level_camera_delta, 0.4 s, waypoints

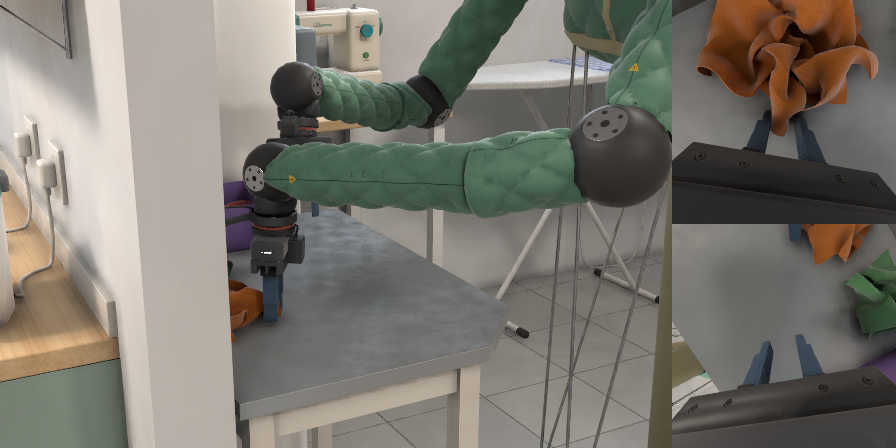R -65 458 1563, 3 94 -34, -99 0 -10, 33. L -103 546 1345, -4 100 0, 11 0 99, 32. Base. Camera 560, 0 30 96, 100 2 0

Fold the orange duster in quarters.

R500500500501501500501 L500500499500500500492 B500500500
